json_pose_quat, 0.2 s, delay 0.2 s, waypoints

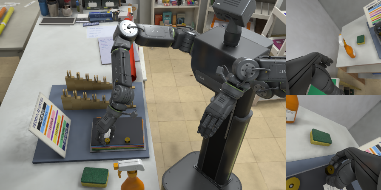R 620 -119 62, 0 0 -100, 100 0 0, 27, tips 10 20 104, 21 59 105, 5 60 105, -8 34 49, -19 35 44. L 443 222 306, 0 0 -100, -100 0 0, 81, tips 13 10 103, 18 -89 104, 3 -90 105, -11 -90 102, -24 -88 86. Base. Camera 1038 564 990, -50 -56 -66, -75 66 1
{"right": {"position": [0.620, -0.119, 0.062], "rotation": [0.000, -0.708, -0.706, -0.002], "gripper": 0.027, "thumb": [0.010, 0.020, 0.104], "index": [0.021, 0.059, 0.105], "middle": [0.005, 0.060, 0.105], "ring": [-0.008, 0.034, 0.049], "little": [-0.019, 0.035, 0.044]}, "left": {"position": [0.443, 0.222, 0.306], "rotation": [0.001, 0.707, -0.707, 0.000], "gripper": 0.081, "thumb": [0.013, 0.010, 0.103], "index": [0.018, -0.089, 0.104], "middle": [0.003, -0.090, 0.105], "ring": [-0.011, -0.090, 0.102], "little": [-0.024, -0.088, 0.086]}, "base": [0.000, 0.000, 0.000]}

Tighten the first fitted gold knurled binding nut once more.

{"right": {"position": [0.619, -0.118, 0.069], "rotation": [0.000, -0.706, -0.708, -0.001], "gripper": 0.033, "thumb": [0.013, 0.017, 0.104], "index": [0.020, 0.062, 0.105], "middle": [0.005, 0.062, 0.105], "ring": [-0.008, 0.034, 0.053], "little": [-0.018, 0.033, 0.048]}, "left": {"position": [0.444, 0.223, 0.306], "rotation": [0.000, 0.707, -0.707, 0.000]}}
